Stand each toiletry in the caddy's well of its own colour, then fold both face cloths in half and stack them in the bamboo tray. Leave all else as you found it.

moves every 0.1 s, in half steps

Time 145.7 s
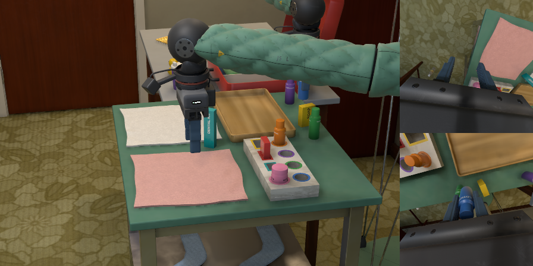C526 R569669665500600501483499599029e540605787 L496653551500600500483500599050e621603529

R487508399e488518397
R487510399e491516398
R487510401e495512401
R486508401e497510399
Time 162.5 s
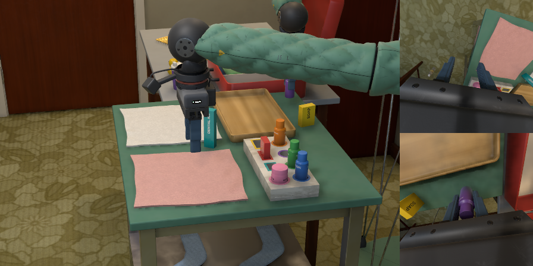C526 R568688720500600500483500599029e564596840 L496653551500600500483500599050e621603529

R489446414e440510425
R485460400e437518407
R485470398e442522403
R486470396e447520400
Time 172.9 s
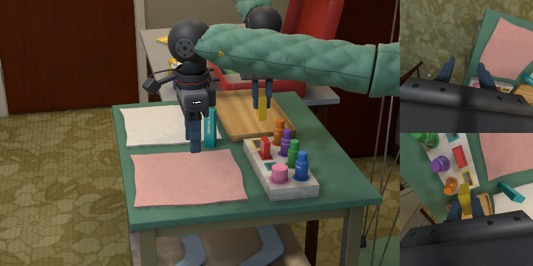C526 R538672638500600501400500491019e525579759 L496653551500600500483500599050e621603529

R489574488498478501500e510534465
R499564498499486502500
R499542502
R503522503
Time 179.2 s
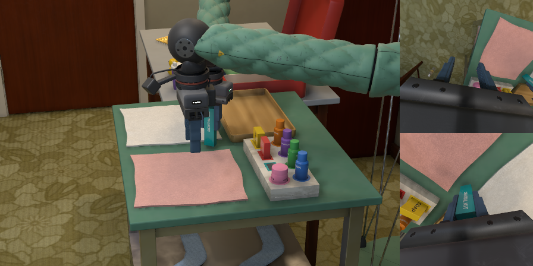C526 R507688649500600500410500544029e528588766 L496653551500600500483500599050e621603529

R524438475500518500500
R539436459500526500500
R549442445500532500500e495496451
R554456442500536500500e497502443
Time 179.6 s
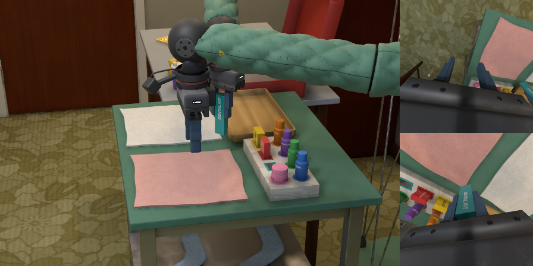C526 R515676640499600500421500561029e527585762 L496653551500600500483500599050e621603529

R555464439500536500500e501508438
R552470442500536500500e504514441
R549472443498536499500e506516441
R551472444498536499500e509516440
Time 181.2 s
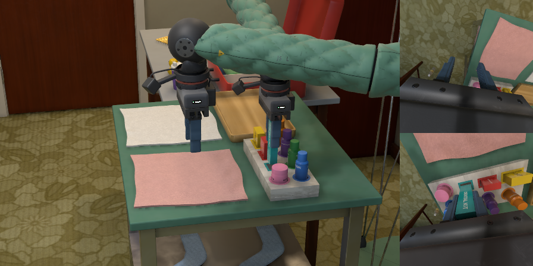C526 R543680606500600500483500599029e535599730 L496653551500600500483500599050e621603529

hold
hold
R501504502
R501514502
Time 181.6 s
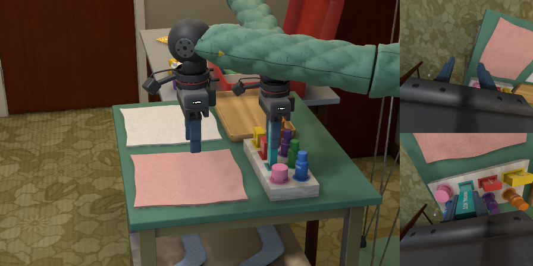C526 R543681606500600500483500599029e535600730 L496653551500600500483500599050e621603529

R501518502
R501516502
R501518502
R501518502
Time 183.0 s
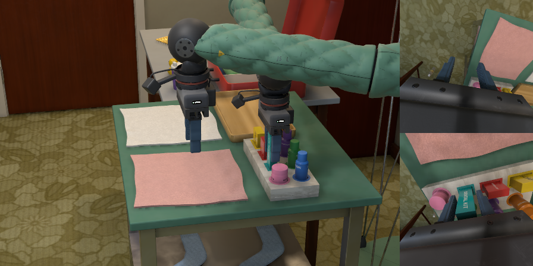C526 R543688606500600500483500599041e538604729 L496653551500600500483500599050e621603529

R501494502
R501476502
R501452502500498500500e490478493 L503496505
R503426503500492500500e483464495 L501502511500506500500
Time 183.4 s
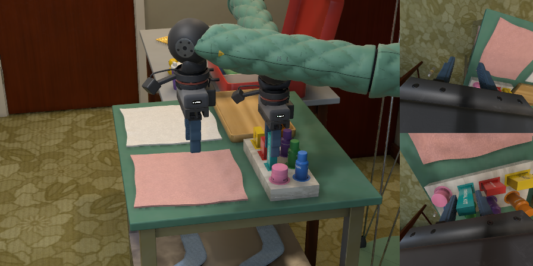C526 R543684606500600500483500598040e536601730 L496653551500600500483500599050e621603529

R499410504500486500500e480456496 L500510521500514500503
R485418510500476500500e479454502 L500518529499524502500
R468444518500468500500 L501520532499528502496
R456474525500462500500 L501520534500532500500
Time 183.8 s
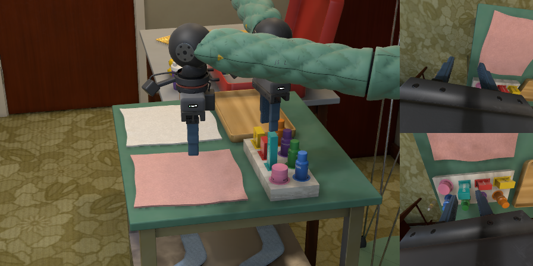C526 R539668608500600500466500594040e531591732 L496658556500600500499500600053e620605530

R451504526500462500500 L500518531500534500491
R453520526500464500500 L500520531500536500500
R456522525500464500500 L501516527500536500500
R456522525500462500500e498494501 L501516527500536500500
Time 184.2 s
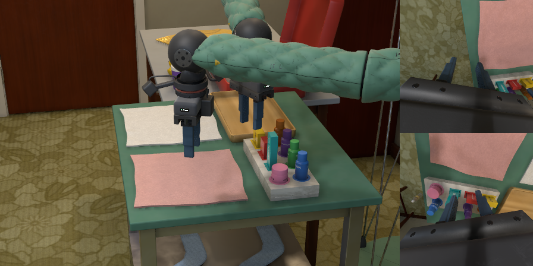C526 R529671613500600500441500581040e529589737 L495662562500600500525500597044e619606531

R458520523500462500500 L501514525500534500497
R461518522500464500500 L501514525500534500500
R462520523499464502500 L501514525500534500500
R460520524499462502500 L501514525500536500500e478500512
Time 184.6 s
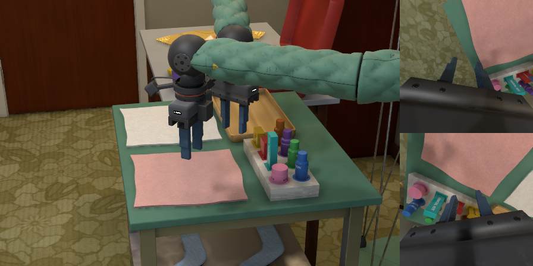C526 R519676617500600500421500561040e528587740 L495667568500600500549500587041e617606533

R458520523500462500500 L499514525499536502500
R459518522500464500500 L499514525499534502500
R459520522500464500500e503500490 L501514525500534500500
R461520522500464500500 L502514523500534500500
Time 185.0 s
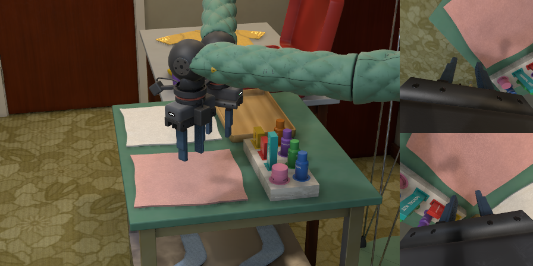C526 R510681622500600500407500536040e528587741 L495671573500600500571500571041e616606533

R458520523499464502500 L499514525500534500500
R453522526499462502500 L501518525500536500500
R449522527500464500500 L500518523500536500500
R446526528500464500500 L500522521500536500500
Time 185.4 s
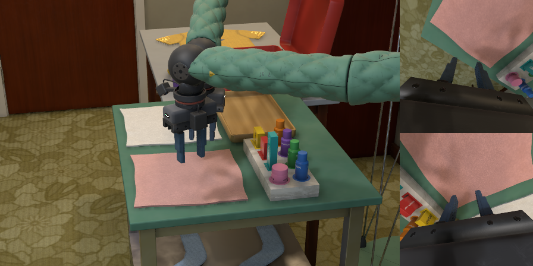C526 R499687627500600500400500509040e528587743 L494675577500600500587500549041e614607535

R449526527499468502500 L500526521500534500500
R453522526499476502500e505512483 L501530517500534500500
R465518521500482500500e505510481 L502534515500534500500
R482508514 L503538513499534502500
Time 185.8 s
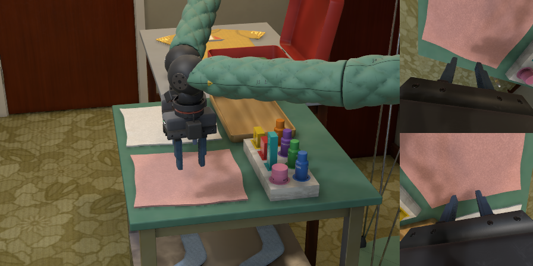C526 R489693631500600500401500490040e528588743 L494682581501600500597499525041e612608537

L502540509499528502500
R501496502 L503542505500518500500
L501536502
L501520502
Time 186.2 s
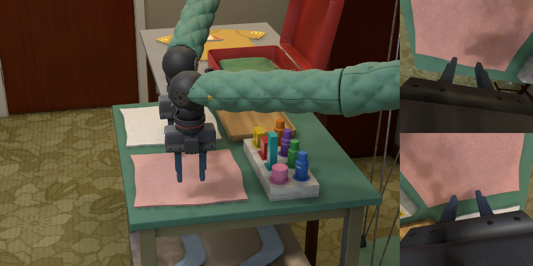C526 R488693632500600500401500489040e528588743 L494692582500600500599500511041e612611539

L501506502
hold
hold
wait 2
L501494502
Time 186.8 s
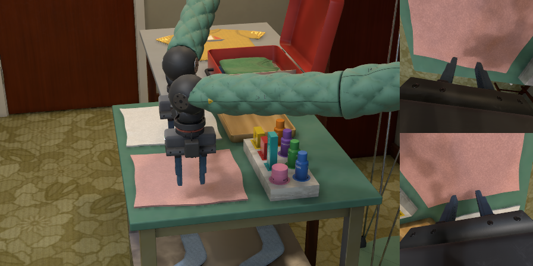C526 R488693632500600500401500489040e528588743 L494693582500600500599500511041e612612540

hold
hold
hold
R503520503 L501520502500502500500
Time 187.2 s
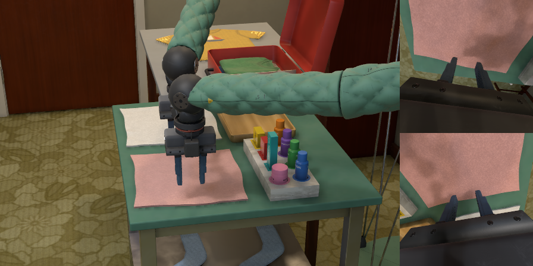C526 R488693632500600500401500489040e528588743 L494693582500600500599500511041e612611540

R505542504500502500500 L499542504
R505548504 L501548504500502500500
R501536502499502502488 L501536502500502500487
R501520502 L502520501
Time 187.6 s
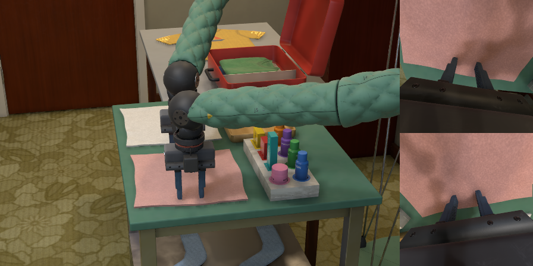C526 R488703632500600500400500490035e531594740 L494703582500600501600499509030e611615543

R501504502500500500474 L501504502499500502475
R503506505 L503502503
R503506505500500500492 L501504502498500499493
R501508504500500500493 L501506502498500499493
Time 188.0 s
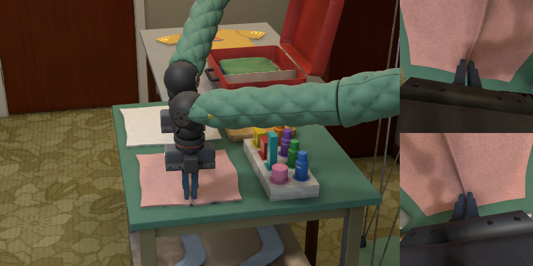C526 R489703632500600500400500490006e531594740 L494703582500600500600500509006e611615543

R501508504500500500495 L501506502500500500500
L504504501
R501506502
hold
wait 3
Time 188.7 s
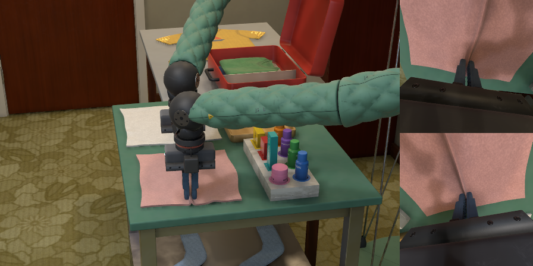C526 R489703632500600500400500490004e531595740 L494703582500600500600500509006e611615543

R501484504e499494487 L503482503
R501460504 L503458503
R501434502 L501432502
R505418504 L504416501500500500495e487470486
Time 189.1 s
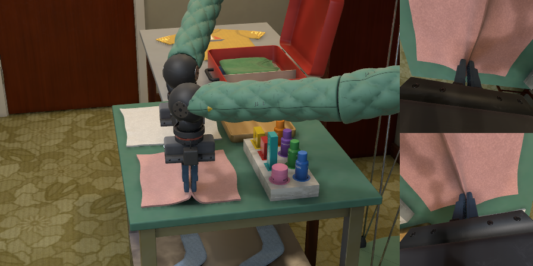C526 R488696632500600500400500490004e529590742 L493696582500600500600500509006e611613541

R505410504 L503412503
R503412505e487462503 L503412503
R501414502e488462499 L503414503
R502420501e490466497 L499418502
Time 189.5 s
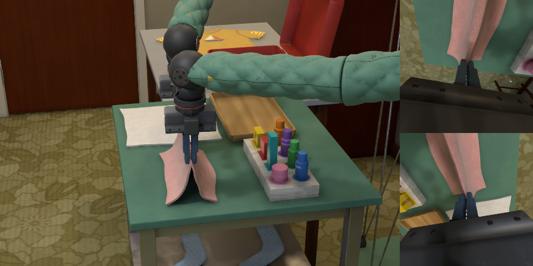C526 R489677632499600500400499490004e525580747 L494677582500600500600500509004e612605535

R501432502e493474494 L500430500
R499446502e497482495 L502446501
R501468502e499494487 L501468502
L501486502
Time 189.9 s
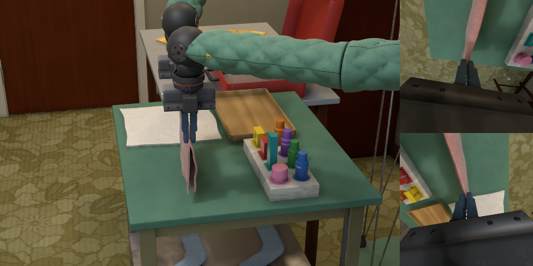C526 R489666632500600500400500490004e523574749 L494666582500600500600500509004e611601533

hold
hold
hold
hold
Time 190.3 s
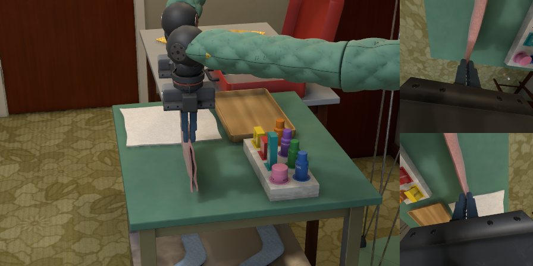C526 R488666632500600500400500490004e523574749 L494666582500600500600500509004e611601533

R506496516 L506496516
R509496534 L509496534498498499500
R512494553 L513496551
R514494568500498500500 L516494567500498500500
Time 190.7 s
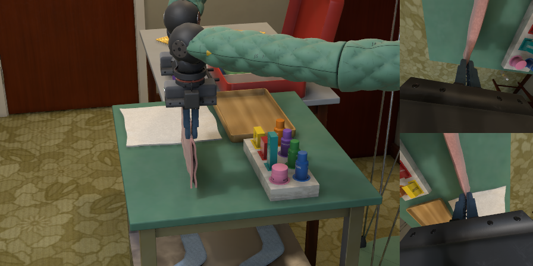C526 R490666638500600500400500490004e523573756 L495666588500600500600500510004e610603535

R516494582e503500563 L523494581
R520494593500496500500e504494574 L526494592500498500500
R520494597e507494577 L527494597500496500500
R524496600501496498500e511496580 L528494599500496500500
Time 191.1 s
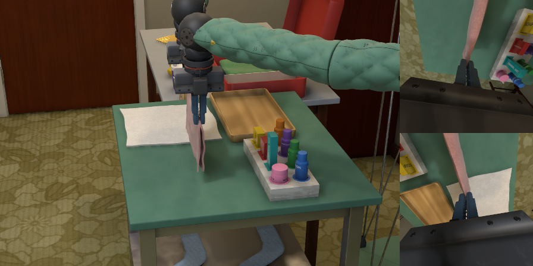C526 R493665657499600500401499488004e524571775 L500665607500600500599500512004e607607539

R524496598501496498500e514498577 L529494597500496500500
R525496596e518498578 L530496598
R525496594500496500500e520496576 L532496594500496500500
R526498593e522496575 L532498592
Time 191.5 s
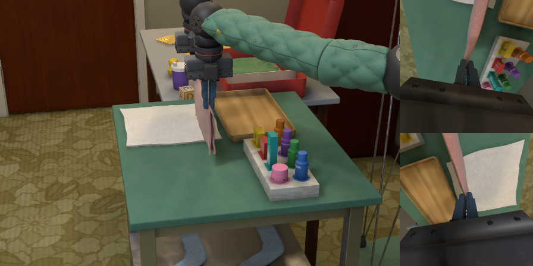C526 R498665678500600500401499486004e528568795 L506665628500600500599500514004e603612546

R527500589500496500500e524500569 L533498590500496500500
R528498585e525498565 L530498583
R529500581502498499500e526496563 L531498582
R528500577e525496557 L532500578501498498500
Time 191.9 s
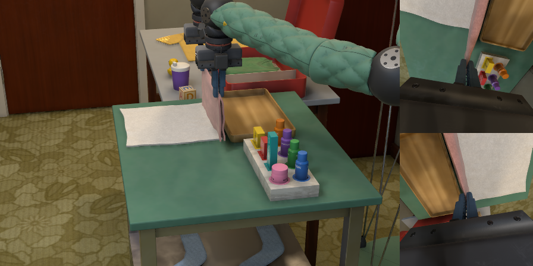C526 R504665696500600500401499484004e534566812 L512665647500600500599500516004e599617554

R529502573500498500500e528498556 L533502574
R530500571500498500500 L532500571
R531504567 L532504565
R535510560 L535512560
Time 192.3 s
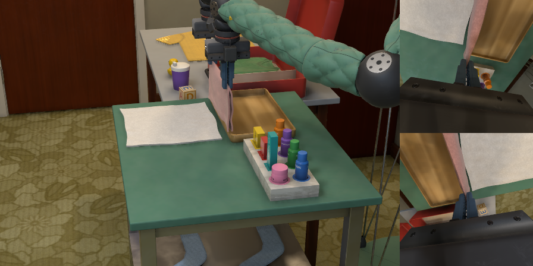C526 R510666712500600500401500483004e541565826 L519666662500600500599500517004e596622563

R539524544 L539524544
R542534528 L540532526
R544540514 L544540513
R548542507e504522499 L548544507
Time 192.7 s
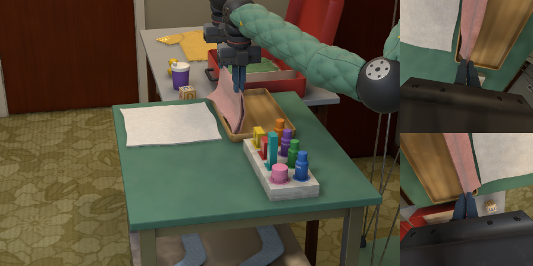C526 R519673719500600500401500483004e546568832 L527673670501600500599500517004e598627566

R550540506e505524497 L550542506
R554540509e508524502 L554540507
R556540509 L556538508
R554538509 L556538509
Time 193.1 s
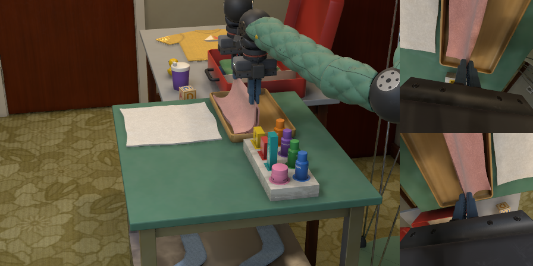C526 R530683721500600500401500483004e549573834 L538682672500600500599500516004e605632565

R552540508 L552540508
R550542506 L550542506
R550542506 L549542503
R548542505 L546544505
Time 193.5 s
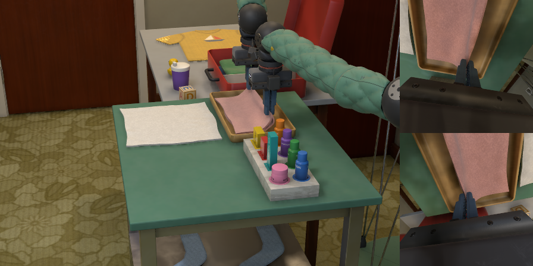C526 R540692723500600500401500483004e552579835 L549692673500600500599500517004e612636564

R540536505e502520492 L538536505
R530528504 L531528502
R516514502 L516514501
hold
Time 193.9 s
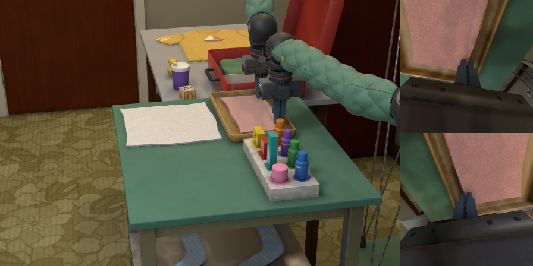C526 R546699724500600500401500483004e553583834 L555698674500600500599500517004e616639564

hold
hold
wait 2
R503496497 L503498497
R504496495 L504500495
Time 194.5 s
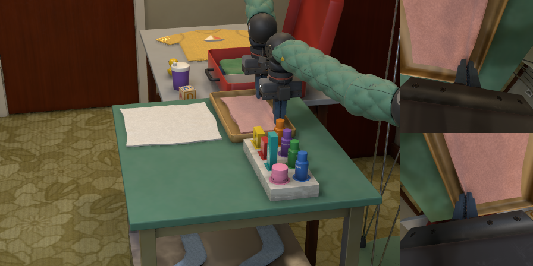C526 R546699724500600500401500483004e553583834 L555698674500600500599500517004e616639564

R503498497
hold
hold
R502496499500500500518 L502496499500500500518
hold
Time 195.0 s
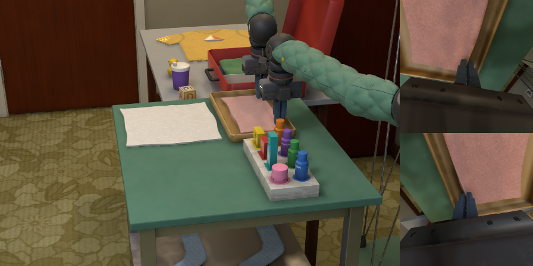C526 R546699724500600500401500483011e553583834 L555699674500600500599500516004e616639564

hold
hold
R502494499 L502494499
R501476498 L500476500
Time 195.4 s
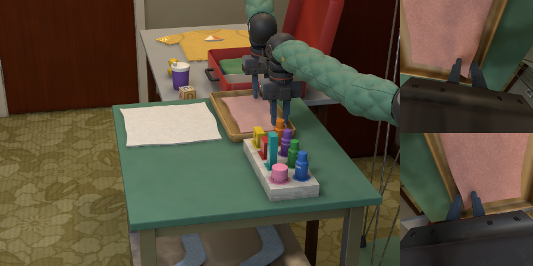C526 R547698724500600500401500483022e553583834 L555698674501600500599499517022e616639564

R496454499 L496454499
R476438495500500500504 L476438495
R453438489500500500509 L451438488500500500509
R427460486e473470478 L427460486
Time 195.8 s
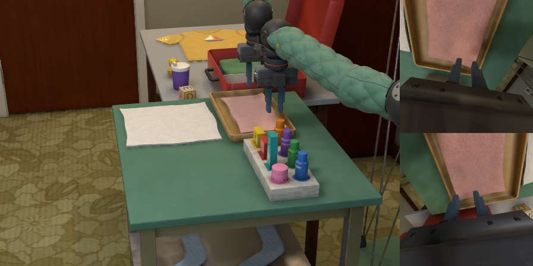C526 R541687723500600500401500483031e552577836 L550687673500600500599500517028e611635563

R410484481500500500507 L410484481500500500510
R404496479 L404498481
R402498481 L400500480
R407502482 L405502482
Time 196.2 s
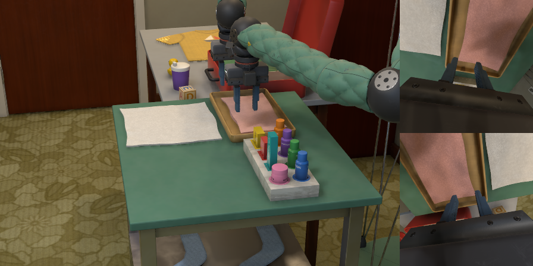C526 R520686719500600500401500483038e546574829 L529686669501600500599499516038e602631567

R405504482e469502450 L404504481
R407508482e468504445 L407508482
R407510482501500502505e470510444 L406510480499500502505
R405512482e471516440 L404512479
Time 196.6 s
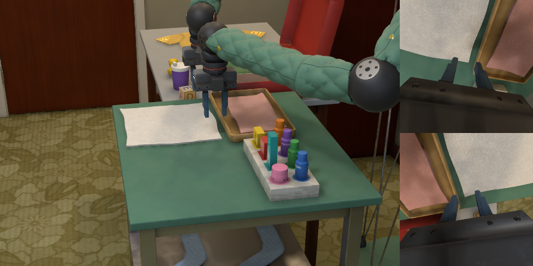C526 R499688715500600500401500483043e540575820 L507688665501600500599499516038e593628573

R405512482500502500497e472514438 L405512482
R414510482 L415512484
R421508484 L421510484501500502505
R441508488 L439508487501500502505
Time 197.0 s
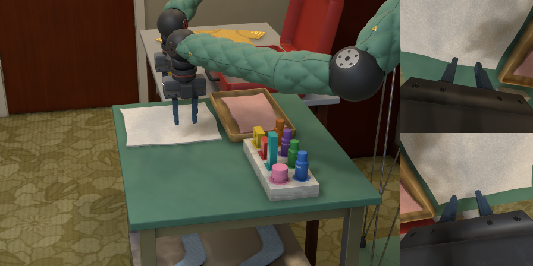C526 R479692712501600500401501484040e536577809 L488692662501600500599499516038e584624580

R459506491 L457504490499500502505
R481500495 L480500496499502502497
R494498498
hold
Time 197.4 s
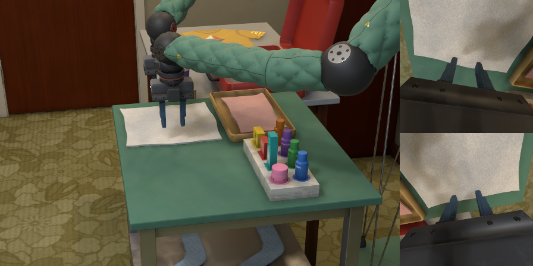C526 R473693711501600500401501484040e534578806 L481693661500600500599500516040e582623583

hold
hold
hold
R504520499 L502522499
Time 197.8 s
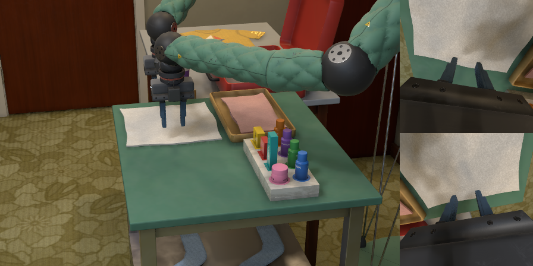C526 R473693710500600500401500484040e534578805 L481693661500600500599500516040e582623583

R506544502500502500500 L502544501500502500500e492506527
R508548502 L502548501
R504536499501502502488 L500536500500502500488
R502520499 L504520499
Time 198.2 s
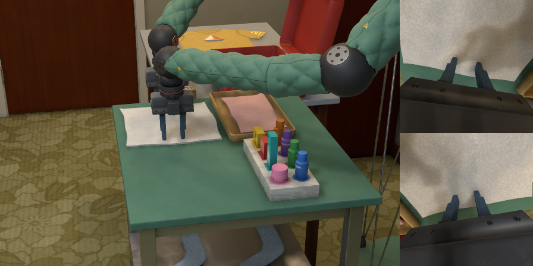C526 R474703711500600500401500485029e535584803 L481703661500600500599500514031e582625586

R502504499500500500490 L502506499499500502474
R504506499500500500490
R504506499500500500490e493506479 L502506499500500500492
R502506499500500500490e495508480 L502506499501500498493
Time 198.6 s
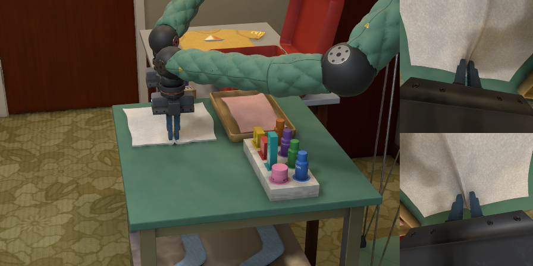C526 R474703711499600500401499485009e535583802 L481703661500600500599500514006e582625586

R502508499500500500492 L502508499501500498495
R504506501 L502506499500500500500
hold
hold
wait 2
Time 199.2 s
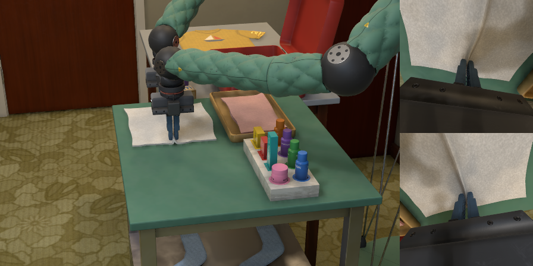C526 R474703711499600500401499486007e535584802 L481703661500600500599500514004e582625587

R504484501 L504484499
R504460501 L504460499
R502434499500500500495 L502434499
R505416497e492464508 L505416497
